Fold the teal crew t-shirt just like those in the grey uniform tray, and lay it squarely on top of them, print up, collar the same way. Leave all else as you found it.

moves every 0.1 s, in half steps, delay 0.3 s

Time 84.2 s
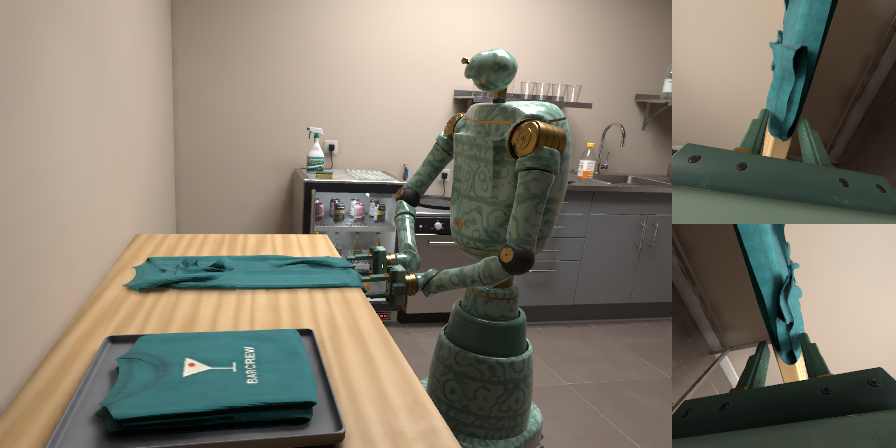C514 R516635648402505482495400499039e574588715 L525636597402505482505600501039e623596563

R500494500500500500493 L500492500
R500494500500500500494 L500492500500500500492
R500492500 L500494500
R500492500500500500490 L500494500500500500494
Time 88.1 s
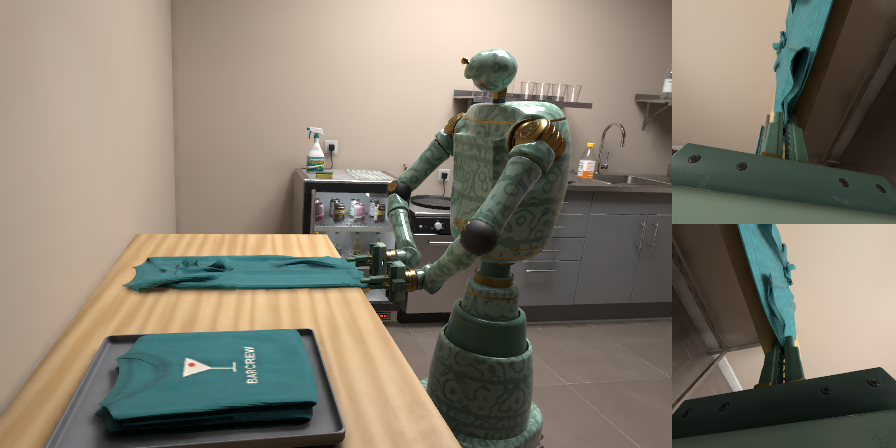C514 R516632648402505482495400499004e565581712 L525632597402505482505600500005e595581556

R504486501500500493500e478474493 L504486501502500494500
R506476502501500488500e481476516 L507474500503500490500
R509468502501500488500e479476524 L510468503504500488500
R510464503502500487500e479474524 L512464504502500487500
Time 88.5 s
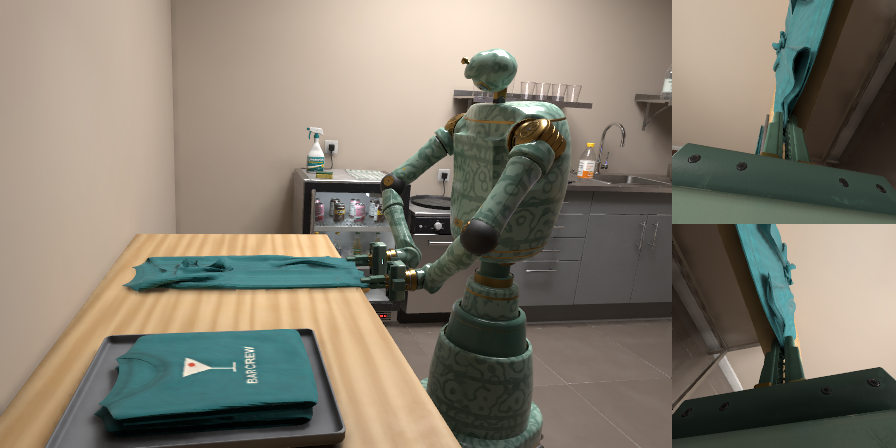C514 R516631648402506482494400499004e557575705 L525632597402506482506600501005e595581555

R512462501504500485500e481472526 L512462501502500487500
R513458502502500484500e481468526 L512458501502500484500
R515458504502500484500e481468526 L516456502503500482500
R515454504503500482500 L516454502503500482500
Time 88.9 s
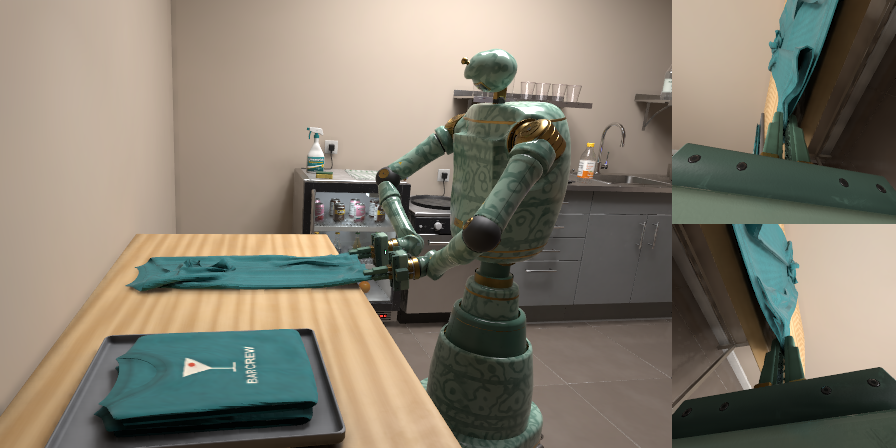C514 R518625648403516482485401497004e553570709 L527625598403516482515599503005e594577550

R515454504504502481500 L516452502503500482500
R518452503503502480500 L518450503503500480500
R518448503503500480500e486466522 L518448503503498480500
R519448504504500478500e486464522 L520448503504498478500
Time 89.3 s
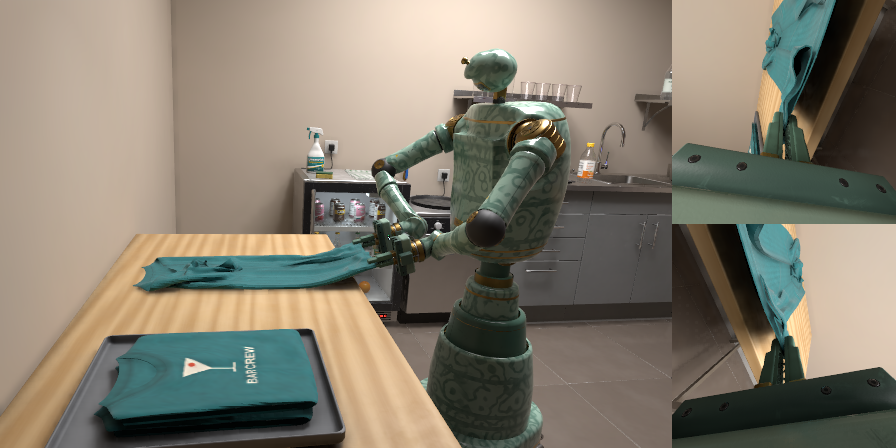C514 R521616649406528482472404495004e549563714 L530617598406528483528596506005e594572543

R520446503504500478500e490466520 L520448503504500478500
R522446504504500478500e493470520 L522446504504500478500
R522446504504500478500e492472517 L522446504504500478500
R522446504504500478500e492472514 L523446503504500478500e494490495
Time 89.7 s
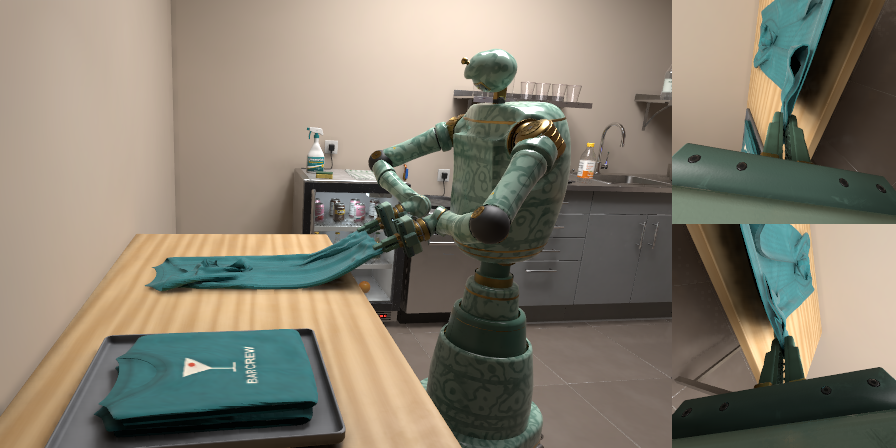C514 R525605650411543484457410492004e546556719 L534606599411543483543590508005e595569538

R522446504504500478500e493472510 L522446504504500478500e490490500
R522446504505502476500e491470506 L524446505505500476500e490496507
R522446504505502476500e489464502 L524448505504500475500e480490510
R522448504504500475500 L525450504503498477500e473484512
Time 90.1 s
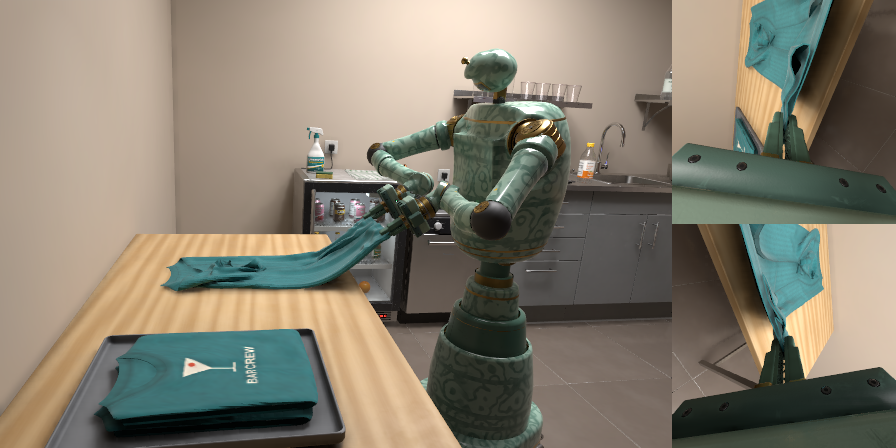C514 R529594650419557485444418490004e544550723 L539595600419557485556582511005e594566536

R522450504503500477500 L523450503504498478500e468476513
R525450504504500478500 L524450505504500478500e458454506
R525452504506502479500 L524452505504500478500e450424497
R525452504504500478500 L525454504504500478500e452402491
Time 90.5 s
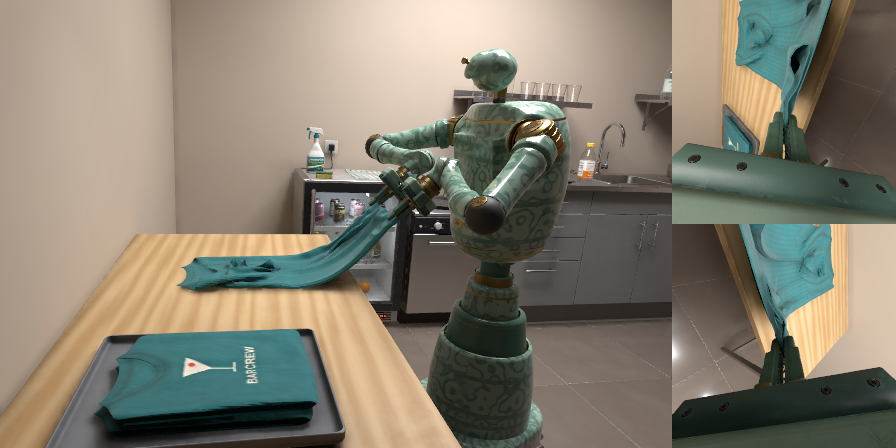C514 R534583651430570487431429487004e542542724 L543584600430570487569571513005e591563538

R524456505504500478500 L525458504503500477500e460398490
R524458505503500480500 L525460504503500477500e470404493
R522462504503500482500 L525462504503500480500e480412493
R523464503503500482500 L525466504503500482500
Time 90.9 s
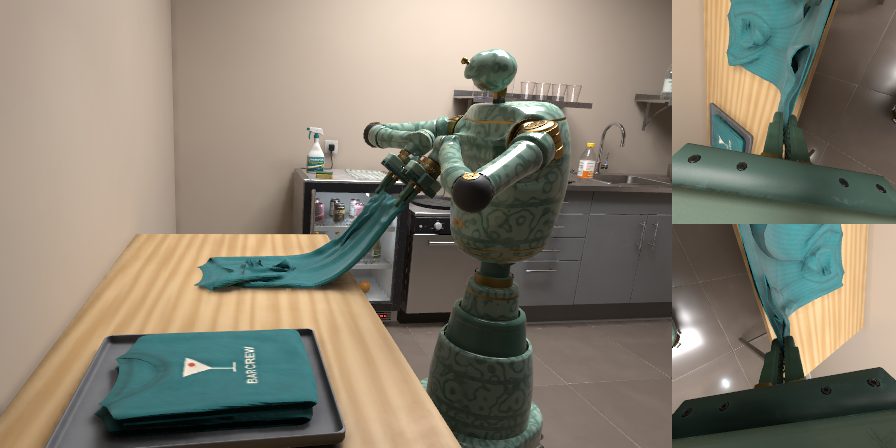C514 R540572652443582489420442485004e540528724 L549573602442581490580559515005e580545537

R522466504504500485500 L523468503503500482500
R522470504504500485500 L520470503504500485500
R518474503502500487500 L518474503502500487500
R514478501501500488500 L515478504501500488500
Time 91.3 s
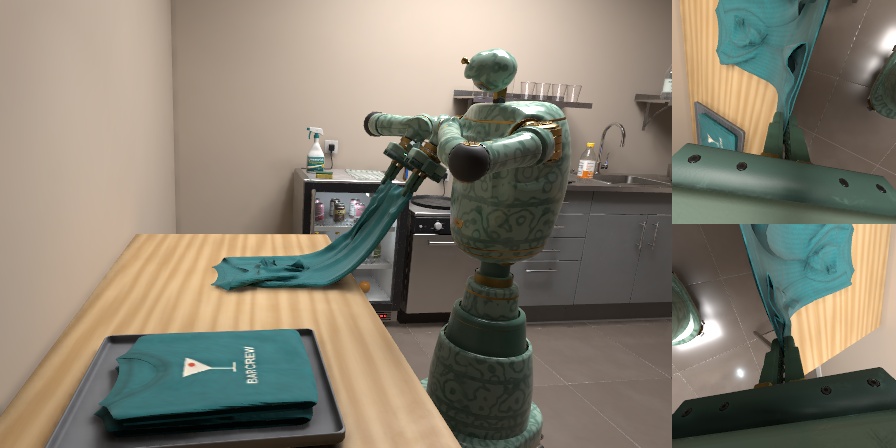C514 R544565653452587491414451484004e540521724 L553566602452587492586549516005e577532536

R509488502 L510488503
L504496501
hold
hold
